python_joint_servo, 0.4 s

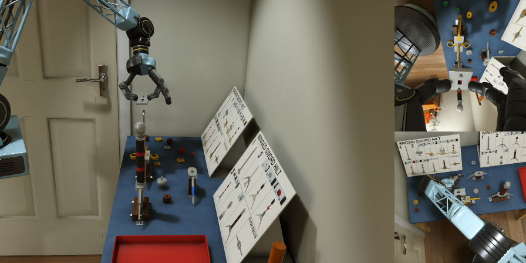R joints -37 24 -22 105 -19 71 49, 609 67 307, -14 -51 -85, 92 -39 8, 34, tips 0 -31 158, 30 95 176, 0 26 160, -30 96 175. Torso joints 448. Camera 113 -1361 791, 42 82 -37, 90 -44 4
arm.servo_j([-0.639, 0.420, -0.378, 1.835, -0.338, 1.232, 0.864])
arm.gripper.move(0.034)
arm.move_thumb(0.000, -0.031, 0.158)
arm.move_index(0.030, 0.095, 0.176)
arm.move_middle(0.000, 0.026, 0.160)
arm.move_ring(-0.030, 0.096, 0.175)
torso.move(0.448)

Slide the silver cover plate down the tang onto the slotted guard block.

arm.servo_j([-0.608, 0.396, -0.397, 1.893, -0.374, 1.179, 0.828])
arm.gripper.move(0.019)
arm.move_thumb(0.000, -0.026, 0.156)
arm.move_index(0.030, 0.094, 0.177)
arm.move_middle(0.000, 0.019, 0.157)
arm.move_ring(-0.030, 0.095, 0.176)
